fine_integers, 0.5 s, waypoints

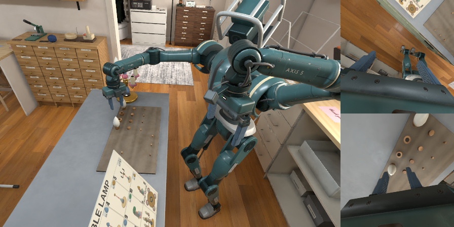R 588 -218 142, -1 0 -100, -96 -30 1, 47. L 370 348 402, 0 0 -100, 0 -100 0, 110. Base. Camera 688 653 763, -34 -71 -62, -92 40 5
58760,-21788,14230,25286,-18634,-144,4651,36998,34821,40169,-31406,-21,-17,11000,0,0,0

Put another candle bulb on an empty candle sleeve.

60689,-18670,11905,26266,-17309,-40,4651,36996,34829,40156,-31415,-20,-9,11000,4,9,0
